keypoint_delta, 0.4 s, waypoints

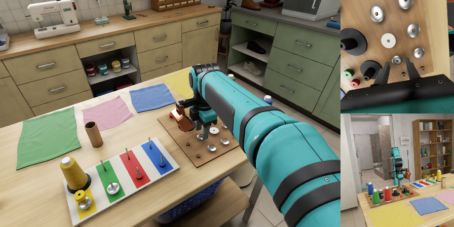R 88 534 550, 0 100 0, 36 0 -93, 42. Camera 579, -3 63 78, 100 6 0

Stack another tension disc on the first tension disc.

R500517500
